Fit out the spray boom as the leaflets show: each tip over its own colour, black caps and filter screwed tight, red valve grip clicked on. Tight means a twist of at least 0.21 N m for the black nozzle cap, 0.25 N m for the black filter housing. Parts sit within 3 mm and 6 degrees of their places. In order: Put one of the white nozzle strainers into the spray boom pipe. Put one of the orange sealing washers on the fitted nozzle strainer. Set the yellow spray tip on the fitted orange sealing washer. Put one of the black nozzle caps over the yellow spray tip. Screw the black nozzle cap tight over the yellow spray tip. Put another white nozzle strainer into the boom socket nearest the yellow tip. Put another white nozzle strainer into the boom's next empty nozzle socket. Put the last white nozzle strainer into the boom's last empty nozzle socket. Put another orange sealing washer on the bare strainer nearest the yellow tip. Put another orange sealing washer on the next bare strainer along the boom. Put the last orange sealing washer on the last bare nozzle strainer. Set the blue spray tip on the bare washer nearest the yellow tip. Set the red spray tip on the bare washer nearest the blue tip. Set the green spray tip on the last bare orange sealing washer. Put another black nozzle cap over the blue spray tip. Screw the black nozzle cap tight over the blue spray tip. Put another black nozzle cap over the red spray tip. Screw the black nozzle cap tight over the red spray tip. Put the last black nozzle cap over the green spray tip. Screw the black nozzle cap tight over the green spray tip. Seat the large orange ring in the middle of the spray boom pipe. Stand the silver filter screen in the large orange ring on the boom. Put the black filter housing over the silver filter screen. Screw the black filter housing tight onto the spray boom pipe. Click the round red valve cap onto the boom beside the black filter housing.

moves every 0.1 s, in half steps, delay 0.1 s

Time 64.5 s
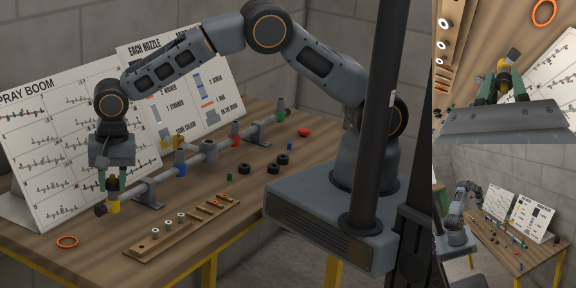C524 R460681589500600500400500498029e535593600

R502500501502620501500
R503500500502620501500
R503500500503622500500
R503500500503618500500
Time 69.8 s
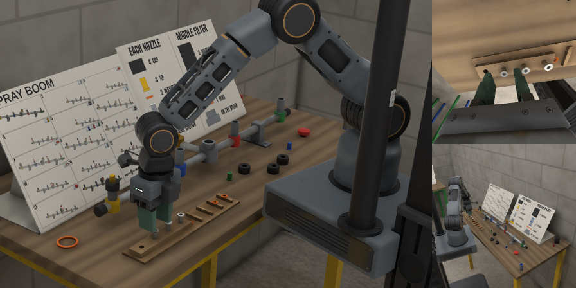C524 R485690568500600500559500581037e545585590

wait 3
R500508500500500500494
R502516501
R502520501
R502518501
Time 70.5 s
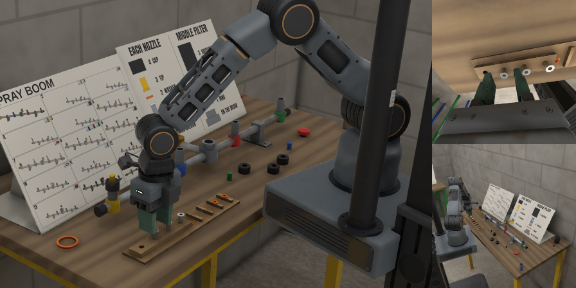C524 R485691568500600500559500581037e544585590

R500512500
hold
hold
hold
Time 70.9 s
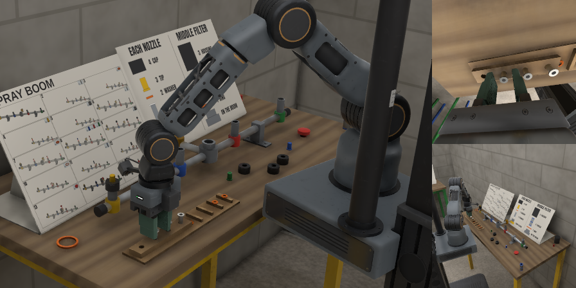C524 R485694568500600500559500581031e543587589

R500500500498500499480
hold
R502500501500500500500
hold
hold
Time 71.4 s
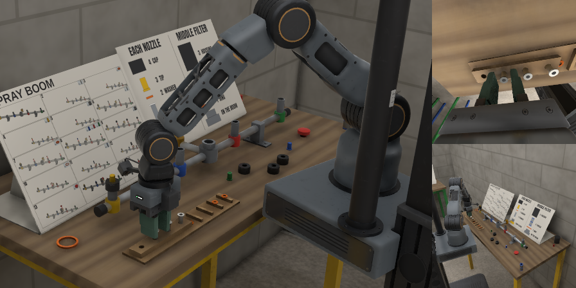C524 R485694568500600500559500581021e543587590

hold
R500500500500500500496
R500498500500500500496
hold
R500500500
hold
R500486500
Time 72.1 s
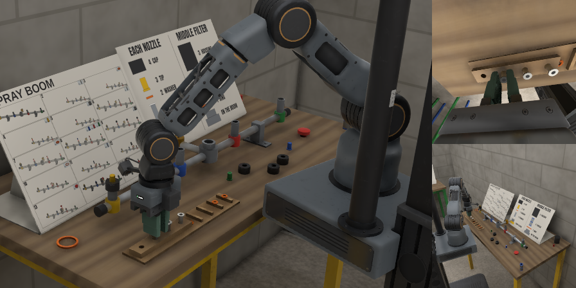C524 R485694568500600500559500581014e543587590

R500460500
R502440514
R506434539
R510446567
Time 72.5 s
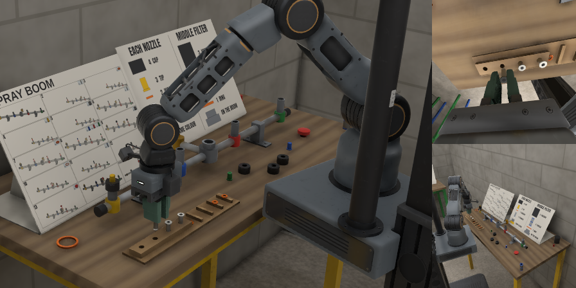C524 R485685570500600500559500581014e546583591

R513460590
R513470602
R514474605
R515474604
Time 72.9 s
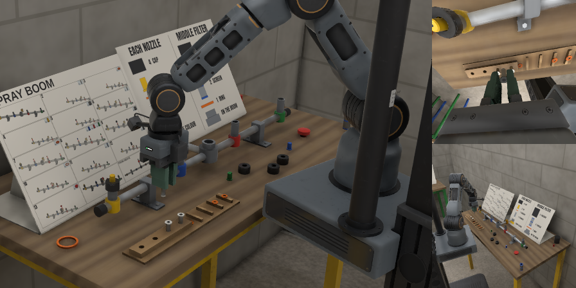C524 R488676590500600499559501581014e553575601

R514472605
R514472605
R514474605
R514474605
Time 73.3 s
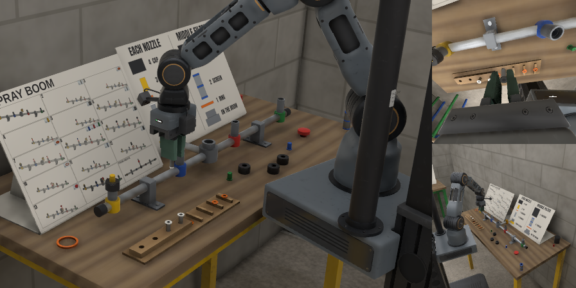C524 R491670612500600500559500581014e559571610

R514474605
R512484591
R509506564
R504516535
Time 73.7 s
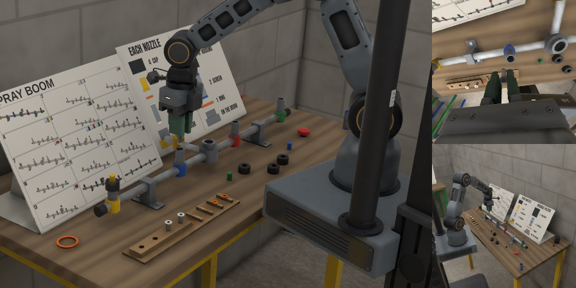C524 R494666633500600500559500581014e563569617

R501510516
R499500504500500500500
hold
hold
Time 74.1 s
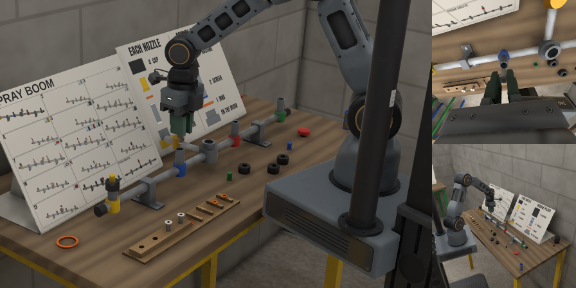C524 R494668636500600500559500581014e562570619

hold
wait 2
R500512500
R499524502
R499532502
